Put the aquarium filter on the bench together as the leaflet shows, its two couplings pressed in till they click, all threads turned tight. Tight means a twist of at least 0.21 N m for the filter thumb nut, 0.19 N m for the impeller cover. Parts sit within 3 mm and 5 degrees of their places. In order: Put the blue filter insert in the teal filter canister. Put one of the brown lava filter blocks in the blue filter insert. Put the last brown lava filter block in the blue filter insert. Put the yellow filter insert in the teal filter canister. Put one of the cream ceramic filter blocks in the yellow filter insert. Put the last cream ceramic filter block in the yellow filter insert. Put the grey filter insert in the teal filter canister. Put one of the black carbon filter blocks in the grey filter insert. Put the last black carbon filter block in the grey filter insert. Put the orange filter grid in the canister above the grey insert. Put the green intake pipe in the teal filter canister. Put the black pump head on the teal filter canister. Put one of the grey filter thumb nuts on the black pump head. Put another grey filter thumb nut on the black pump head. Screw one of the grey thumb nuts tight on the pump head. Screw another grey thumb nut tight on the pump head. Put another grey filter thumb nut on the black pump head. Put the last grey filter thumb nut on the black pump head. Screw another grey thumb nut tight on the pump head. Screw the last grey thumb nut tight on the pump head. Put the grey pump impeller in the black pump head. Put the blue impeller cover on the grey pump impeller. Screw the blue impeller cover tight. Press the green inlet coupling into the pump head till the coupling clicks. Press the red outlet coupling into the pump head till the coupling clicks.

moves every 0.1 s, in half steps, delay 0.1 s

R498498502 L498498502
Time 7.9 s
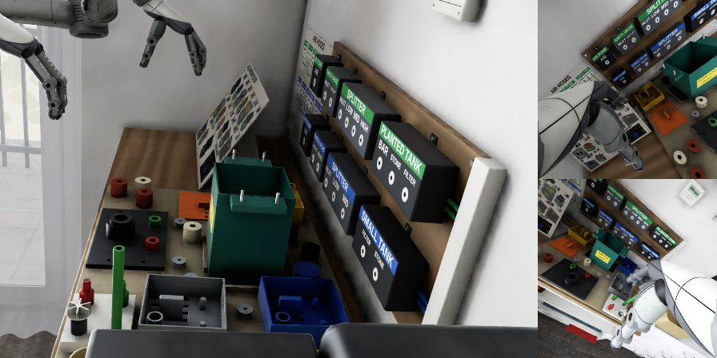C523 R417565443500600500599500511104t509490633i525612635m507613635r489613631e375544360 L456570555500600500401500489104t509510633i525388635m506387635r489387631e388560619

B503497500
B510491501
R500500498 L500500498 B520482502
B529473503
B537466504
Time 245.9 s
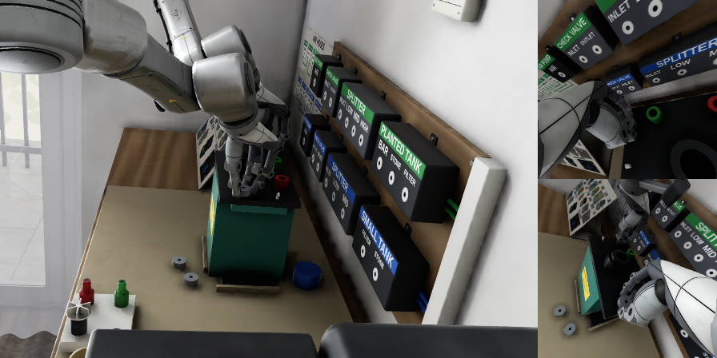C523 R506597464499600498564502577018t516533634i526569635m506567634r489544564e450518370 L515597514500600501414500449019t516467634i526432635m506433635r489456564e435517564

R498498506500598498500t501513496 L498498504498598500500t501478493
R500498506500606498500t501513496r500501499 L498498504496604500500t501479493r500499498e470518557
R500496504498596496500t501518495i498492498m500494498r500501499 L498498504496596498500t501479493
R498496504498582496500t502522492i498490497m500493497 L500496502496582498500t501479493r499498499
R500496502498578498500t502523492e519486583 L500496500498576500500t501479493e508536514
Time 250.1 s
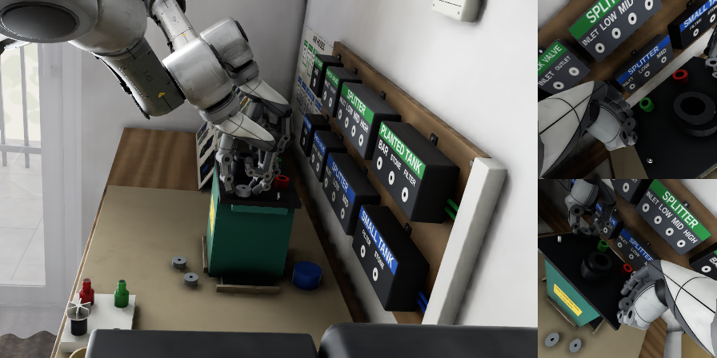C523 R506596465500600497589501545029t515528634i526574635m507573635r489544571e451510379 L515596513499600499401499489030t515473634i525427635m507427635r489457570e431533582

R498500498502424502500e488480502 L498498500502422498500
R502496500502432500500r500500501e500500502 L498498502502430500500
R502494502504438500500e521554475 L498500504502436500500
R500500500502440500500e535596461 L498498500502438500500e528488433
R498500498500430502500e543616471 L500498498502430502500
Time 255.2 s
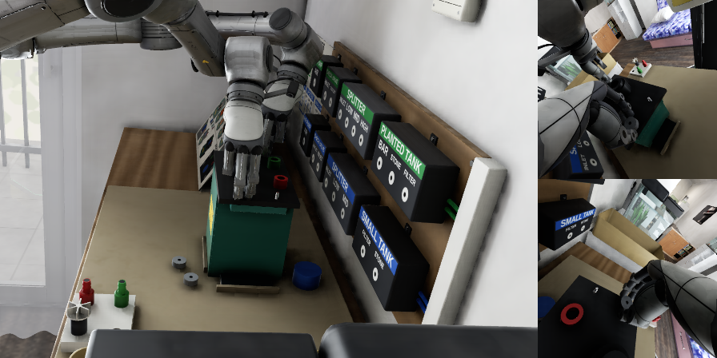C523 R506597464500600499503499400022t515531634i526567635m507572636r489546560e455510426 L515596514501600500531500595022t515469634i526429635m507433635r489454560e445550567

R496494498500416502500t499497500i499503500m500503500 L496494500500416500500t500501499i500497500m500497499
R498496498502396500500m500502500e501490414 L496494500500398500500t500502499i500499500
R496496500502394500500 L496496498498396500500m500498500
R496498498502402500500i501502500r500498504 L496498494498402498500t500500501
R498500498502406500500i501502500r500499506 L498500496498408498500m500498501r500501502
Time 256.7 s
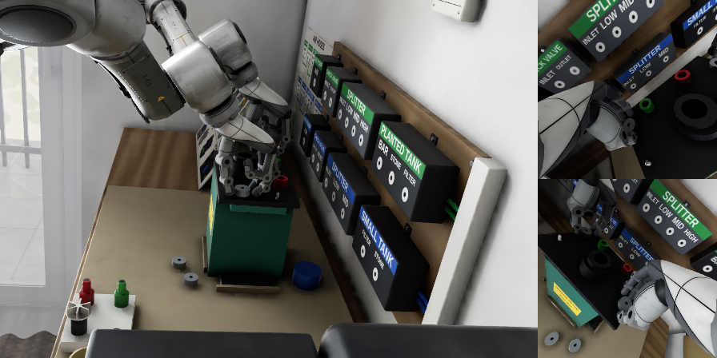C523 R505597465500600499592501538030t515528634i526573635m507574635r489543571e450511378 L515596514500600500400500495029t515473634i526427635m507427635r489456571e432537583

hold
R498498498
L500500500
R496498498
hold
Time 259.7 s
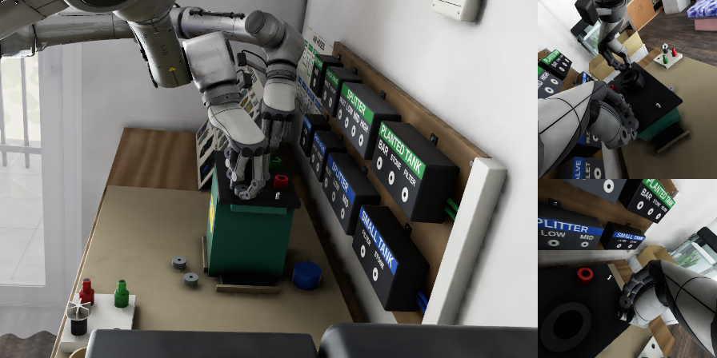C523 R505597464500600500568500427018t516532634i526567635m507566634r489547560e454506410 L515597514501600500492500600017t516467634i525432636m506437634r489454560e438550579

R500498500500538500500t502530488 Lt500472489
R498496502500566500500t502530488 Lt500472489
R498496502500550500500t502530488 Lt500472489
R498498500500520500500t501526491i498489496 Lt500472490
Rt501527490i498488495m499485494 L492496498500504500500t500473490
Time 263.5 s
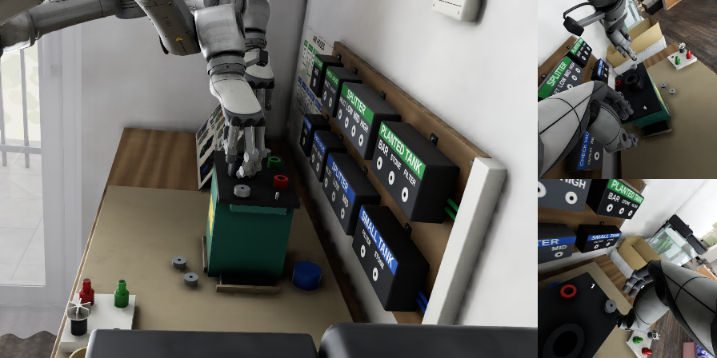C523 R502585464499600497551498414044t514521634i526581635m507581636r489544571e451501413 L500584528499600503457497590038t514476634i526422636m506421636r489456571e419538597

R484504492498436502500 L428466568504444504500
R482502491498436502500e492498440 L428466568502446504500
R480502493498434502500e492502438 L432468564502448504500
R480502495498434500500e492510434 L446476550502460504500
R482504493500436500500e494518430 L463482533502472504500
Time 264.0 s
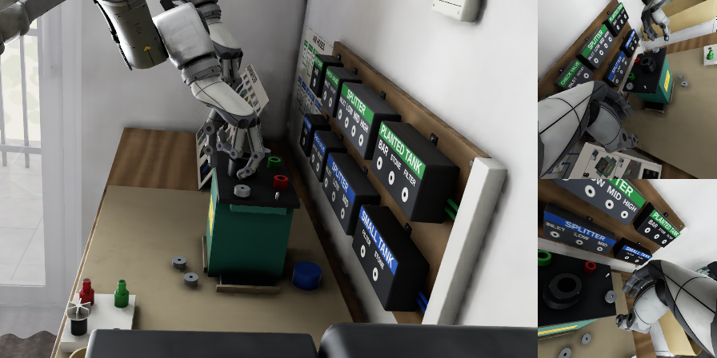C523 R498586462500600493592497462044t514521634i526581635m507581636r489544571e449500397 L480576547495600504417493556038t514476634i526422636m506422636r489456571e390528611

R486506492500436500500e492520428 L484492513502486504500
R484506492498436500500 L496496502502496502500
R482504491498434500500
R482502493500434500500
R482504491500436498500e484526435
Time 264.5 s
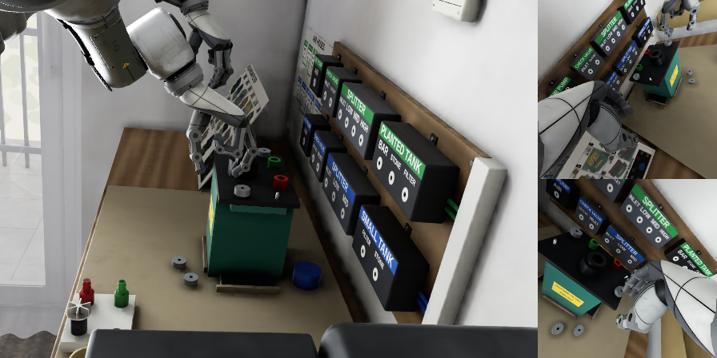C523 R494587461506599491597497523044t514521634i526581635m507581636r489544571e446505378 L476574552492600504411491544038t514476634i526422636m506422636r489456571e384527612

R482504491500436498500e482520443
R482504491500434500500e480518449
R482504491502434500500e479514457
R484504491502436498500e481504469
R484504491500436498500
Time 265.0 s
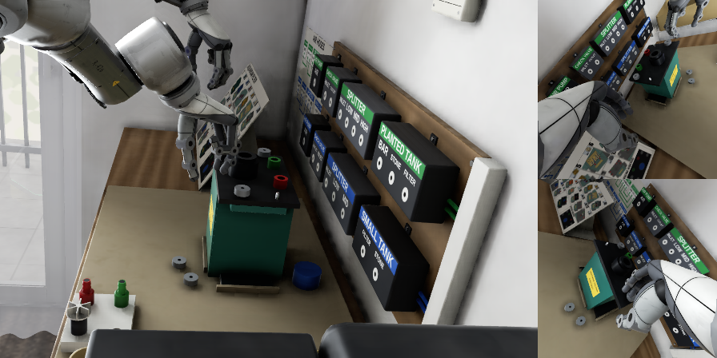C523 R489588460512599495565496576044t514521634i526581635m507581636r489544571e440509363 L475574552492600504411491544038t514476634i526422636m506422636r489456571e384527612

R484504493500438498500
R486502494502442498500e492486506
R488506494502442498500e512530486
R484514493502440498500
R482532491502436500500
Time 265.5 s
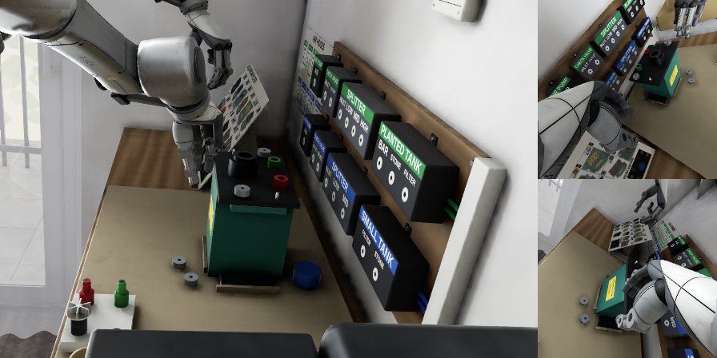C523 R485590459517599503511495599044t514521634i526581635m507581636r489544571e438509359 L475574552492600504411491544038t514476634i526422636m506422636r489456571e384527612

R482552491502436500500
R484572495502450502500 L498498498
R490588498500470502500e538562511
R494598498500484502500e533552517
R496598498e530550515
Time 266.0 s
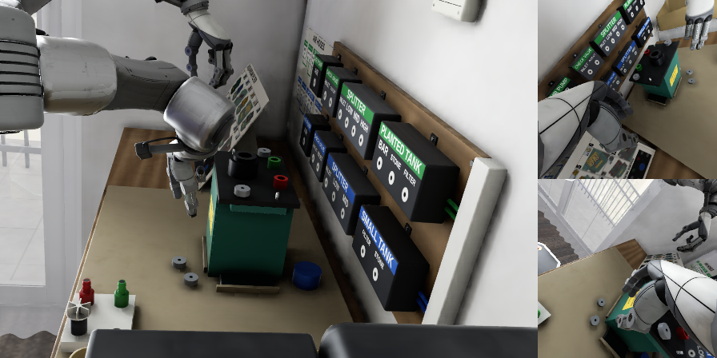C523 R482606458514598512463494593044t514521634i526581635m507581636r489544571e447530356 L476574552492600504411491544038t514476634i526422636m506422636r489456571e384527612

R496596498e526548513
R498592500e525546517
R504580502
R512562508
R510536506
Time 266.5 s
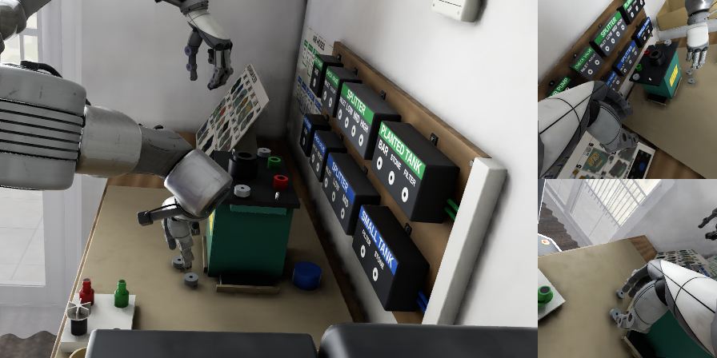C523 R482632458513598513461493592044t514521634i526581635m507581636r489544571e454542361 L476573552492600504411491544038t514476634i526422636m506422636r489456571e384527612

R504512502
R498500500
hold
Rm500498499
R506510502t500502500i500497500
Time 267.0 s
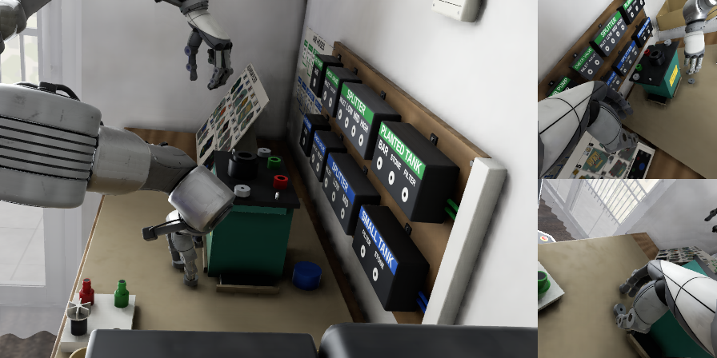C523 R484637459513598513461493592044t514521634i526581635m507581636r489544571e456546362 L475573552492600504411491544038t514476634i526422636m506422636r489456571e384527612

R514524508t500506499i499498500m500497499
R512532508t500500501i500501500m500500501
R506534504500502498500t500501500i500500501m500500501e510520512
R500524500t501511498i500494499m500495498r500500498e506512508
Rt500501500i500498500m500500499r500499500e504504506
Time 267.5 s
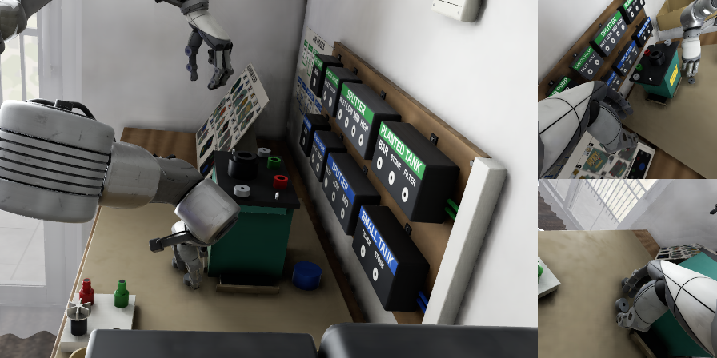C523 R486643461513598513461493592041t514523634i526580635m507579636r489544571e458550365 L476574552492600504411491544038t514476634i526422636m506422636r489456571e384527612

Rt499497500m500502500
R498498500t499494501
Rt500499501m500501501
Rt501504500i500496500m500496500
Rt501505500
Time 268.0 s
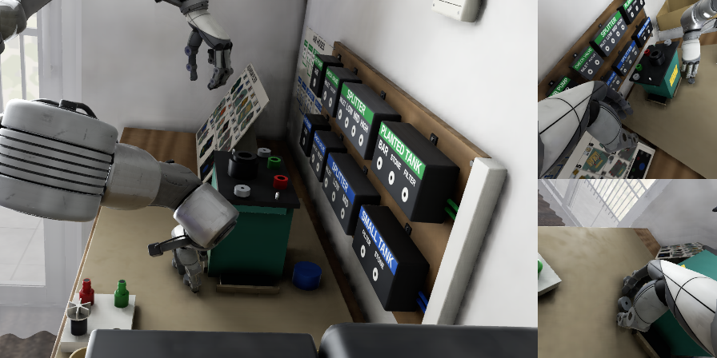C523 R487644461514598513462493592038t514524634i526578635m507579635r489543571e459550366 L476574552492600504411491544038t514476634i526422636m506422636r489456571e384527612

Rt501505500i500496500m500495500
Rt501504500i500496500m500496500
Rt501504500i500496500m500496500
Rt501504500i500496500m500495500
Ri500496500m500495500
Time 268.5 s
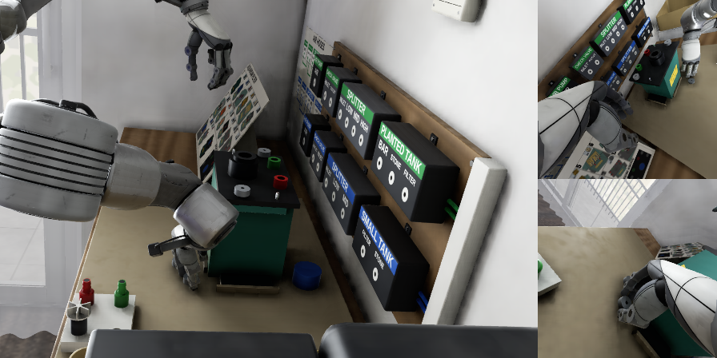C523 R487644461514598513462493592024t515531634i526571635m507571635r489543571e459550366 L476574552492600504411491544038t514476634i526422636m506422636r489456571e384527612

Rt500499500i500495500m500501500
Rt500502500i500499500m500499500
Rt501510497i499498499m500496498r500501499
Rt501514497i499497499m500494498r500500497
Rt501511497
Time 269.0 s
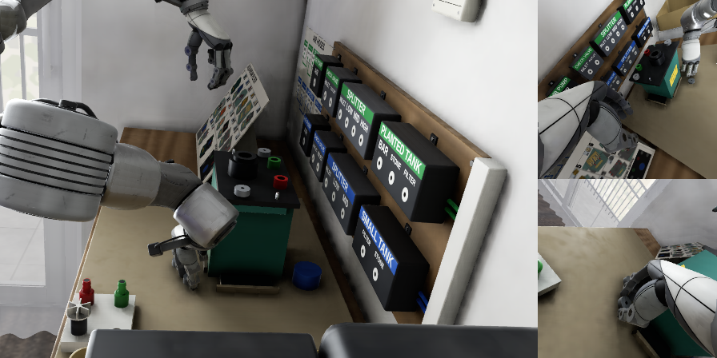C523 R487644461514598513462493592021t516532634i526569635m507570635r489544570e459550366 L476574552492600504411491544038t514476634i526422636m506422636r489456571e384527612

R496482498t501511497i499494498m499494498r500500497
R494458496t501511497r500500497
R484442490t501510497r500500497
R472438485t501511497r500501497e479460477
R474430485t501511497r500501497e477458477
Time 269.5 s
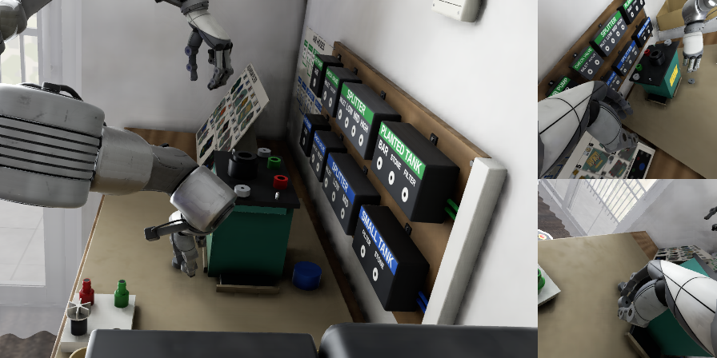C523 R484635459514598513462493592020t516533634i526569635m506569635r489543565e456546363 L476574552492600504411491544038t514476634i526422636m506422636r489456571e384527612

R484416490t501513496m500494497r500501497e477460479
R494406496t501515495i499493498m500493497e478462485
R498404500t501516495m500492497r500501498e480462489
R500402500t501515496e482464493
R502400500500498500500t500515496r500502499e484466495
